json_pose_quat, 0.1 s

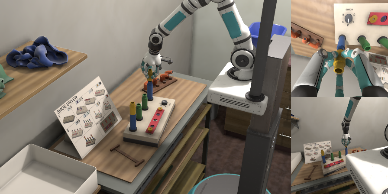R 554 60 232, 18 -7 -98, 67 74 7, 26, tips 0 -19 147, 20 -7 146, 13 18 147, -13 18 146, -19 -6 147. Base. Camera -364 1903 1370, 39 -75 -53, -89 -46 0
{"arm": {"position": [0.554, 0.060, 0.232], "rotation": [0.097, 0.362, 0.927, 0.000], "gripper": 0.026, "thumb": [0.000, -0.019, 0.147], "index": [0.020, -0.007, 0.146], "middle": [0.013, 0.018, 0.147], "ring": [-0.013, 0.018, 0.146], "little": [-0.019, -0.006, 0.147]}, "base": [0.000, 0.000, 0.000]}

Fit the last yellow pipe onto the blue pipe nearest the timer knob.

{"arm": {"rotation": [0.096, 0.363, 0.927, 0.001], "gripper": 0.012, "thumb": [0.000, -0.006, 0.140], "index": [0.005, -0.002, 0.137], "middle": [0.002, 0.002, 0.137], "ring": [-0.004, 0.003, 0.137], "little": [-0.002, 0.001, 0.137]}}
